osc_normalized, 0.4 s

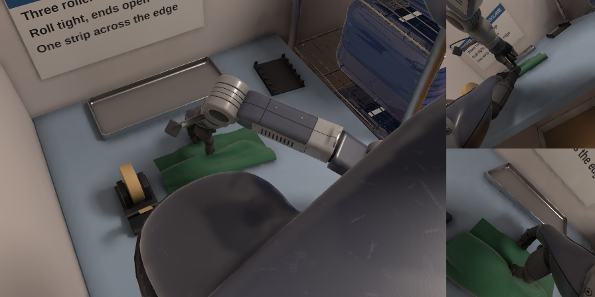R 541 48 867, -10 -1 -100, 99 6 -10, 38, tips 15 22 124, 23 76 125, 6 75 125, -10 40 66, -22 39 60. L 332 39 836, 44 0 -90, -90 0 -44, 28, tips 55 -104 74, 26 -140 101, 4 -153 102, -18 -144 98, -40 -123 85. Base. Camera -54 265 1643, 57 -25 -78, -44 -90 -3

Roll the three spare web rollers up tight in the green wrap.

[-0.033, -0.001, -0.003, 0.009, -0.023, -0.002, -0.23, 0.006, -0.060, -0.006, -0.001, 0.043, -0.002, 0.000, 0.028, -0.001, 0.000, 0.000, 0.000, 0.000, 0.000, 0.000, 0.000, 0.000, 0.000, 0.000, 0.000, 0.000, 0.43, 0.000, 0.000, 0.000, 0.000, 0.000, 0.000, 0.000, 0.000, 0.000, 0.000, 0.000, 0.000, 0.000, 0.000, 0.000, 0.000, 0.000, 0.000]
